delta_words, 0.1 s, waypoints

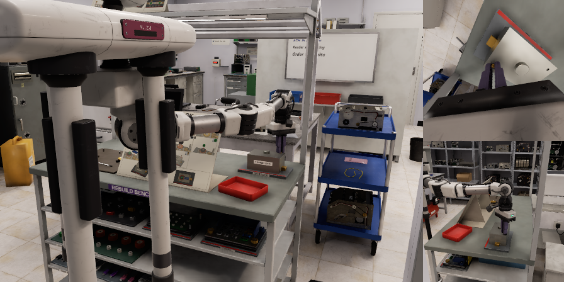R 299 418 1473, 1 100 0, -93 1 -37, 7. Base. Camera 514, 0 25 97, 100 -1 0

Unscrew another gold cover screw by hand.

R right 1 ccw 29 close 7 B500500500
